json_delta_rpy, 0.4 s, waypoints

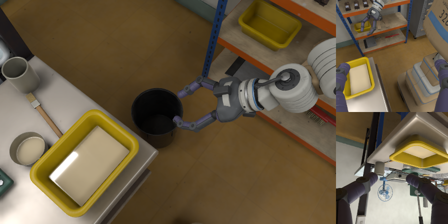R 418 -318 929, 69 37 -62, -49 87 -3, 43, tips 0 -30 146, 0 29 146. L 382 102 1163, -27 -80 -54, -94 33 -1, 126, tips 0 75 146, 0 -74 147. Camera 278 -80 1516, 24 -33 -91, -78 -62 1

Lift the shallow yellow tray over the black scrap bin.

{"right": {"position": {"x": 12.5, "y": 60.9, "z": -35.2}, "rotation": {"roll": -23.7, "pitch": -7.3, "yaw": 18.0}, "thumb": {"thumb_x": 0.0, "thumb_y": -0.2, "thumb_z": 0.0}, "index": {"index_x": 0.0, "index_y": 0.3, "index_z": -0.3}}, "left": {"position": {"x": 0.3, "y": -0.2, "z": 0.0}, "rotation": {"roll": -0.1, "pitch": 0.0, "yaw": 0.0}}}
